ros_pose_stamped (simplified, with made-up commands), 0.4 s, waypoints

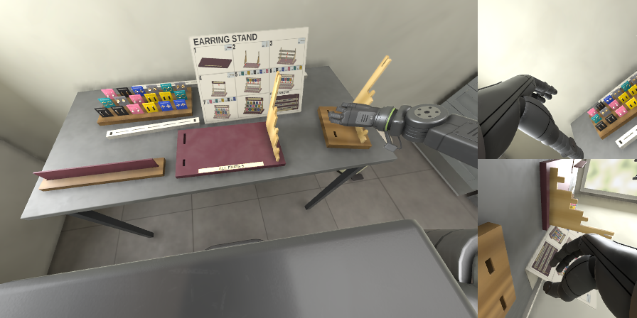R 484 -388 883, 82 -4 -57, 8 100 5, 22, tips 13 22 104, 20 57 105, 5 57 105, -9 33 56, -18 33 50. L 427 398 1156, 42 0 -91, -91 0 -42, 81, tips 13 10 103, 18 -89 104, 3 -90 105, -11 -90 102, -24 -88 86. Base. Camera 118 -9 1300, 51 -7 -86, -14 -99 0
right_pose: {position: {x: 0.4837, y: -0.3878, z: 0.8827}, orientation: {x: 0.048, y: 0.884, z: 0.001, w: 0.465}}
right_gripper: {position: 0.0223}
right_thumb: {thumb_x: 0.0126, thumb_y: 0.0219, thumb_z: 0.1042}
right_index: {index_x: 0.0198, index_y: 0.0567, index_z: 0.1051}
right_middle: {middle_x: 0.0054, middle_y: 0.0569, middle_z: 0.1050}
right_ring: {ring_x: -0.0086, ring_y: 0.0334, ring_z: 0.0559}
right_little: {little_x: -0.0183, little_y: 0.0325, little_z: 0.0501}
left_pose: {position: {x: 0.4266, y: 0.3982, z: 1.1560}, orientation: {x: -0.690, y: 0.691, z: -0.152, w: 0.155}}
left_gripper: {position: 0.0806}
left_thumb: {thumb_x: 0.0126, thumb_y: 0.0104, thumb_z: 0.1033}
left_index: {index_x: 0.0177, index_y: -0.0891, index_z: 0.1042}
left_middle: {middle_x: 0.0034, middle_y: -0.0896, middle_z: 0.1052}
left_ring: {ring_x: -0.0105, ring_y: -0.0901, ring_z: 0.1021}
left_little: {little_x: -0.0237, little_y: -0.0879, little_z: 0.0857}
base: {forward: 0.0000, left: 0.0000, turn_left: 0.000}

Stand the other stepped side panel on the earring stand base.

right_pose: {position: {x: 0.4935, y: -0.5040, z: 0.9107}, orientation: {x: 0.079, y: 0.864, z: -0.022, w: 0.498}}
right_thumb: {thumb_x: 0.0124, thumb_y: 0.0219, thumb_z: 0.1042}
right_index: {index_x: 0.0194, index_y: 0.0568, index_z: 0.1052}
right_middle: {middle_x: 0.0054, middle_y: 0.0576, middle_z: 0.1054}
right_little: {little_x: -0.0181, little_y: 0.0325, little_z: 0.0501}
left_pose: {position: {x: 0.4272, y: 0.3979, z: 1.1556}, orientation: {x: -0.690, y: 0.691, z: -0.152, w: 0.155}}
base: {forward: 0.0001, left: 0.0000, turn_left: 0.000}
